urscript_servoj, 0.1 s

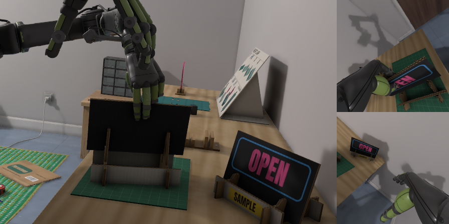R joints 6 115 24 96 110 -79 16, 404 -431 325, 0 0 -100, 100 0 0, 96, tips 15 -12 123, 21 106 124, 4 106 125, -13 107 122, -28 104 102. L joints 104 23 -88 96 95 -65 -5, 474 -25 155, 16 15 -97, -24 96 11, 1, tips 13 -38 124, 24 -52 126, 7 -55 125, -10 -43 56, -22 -42 51. Torso joints 291. Base. Camera 454 -1019 392, 8 97 -22, 99 -6 11
servoj([0.1028, 1.9985, 0.4272, 1.6767, 1.9221, -1.3862, 0.2751]) # right
rq_move(0) # right
set_thumb([0.015, -0.012, 0.123]) # right
set_index([0.021, 0.106, 0.124]) # right
set_middle([0.004, 0.106, 0.125]) # right
set_ring([-0.013, 0.107, 0.122]) # right
set_little([-0.028, 0.104, 0.102]) # right
servoj([1.8170, 0.4026, -1.5299, 1.6707, 1.6609, -1.1344, -0.0913]) # left
rq_move(253) # left
set_thumb([0.013, -0.038, 0.124]) # left
set_index([0.024, -0.052, 0.126]) # left
set_middle([0.007, -0.055, 0.125]) # left
set_ring([-0.010, -0.043, 0.056]) # left
set_little([-0.022, -0.042, 0.051]) # left
set_torso([0.291])
set_base([0.000, 0.000, 0.0000])

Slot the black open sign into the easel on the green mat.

servoj([0.1031, 1.9975, 0.4266, 1.6770, 1.9213, -1.3862, 0.2749]) # right
servoj([1.7987, 0.4216, -1.5622, 1.7001, 1.6417, -1.0956, -0.0939]) # left
rq_move(255) # left
set_thumb([0.016, -0.054, 0.118]) # left
set_index([0.022, -0.044, 0.123]) # left
set_middle([0.006, -0.047, 0.122]) # left
set_ring([-0.011, -0.042, 0.056]) # left
set_little([-0.021, -0.041, 0.052]) # left
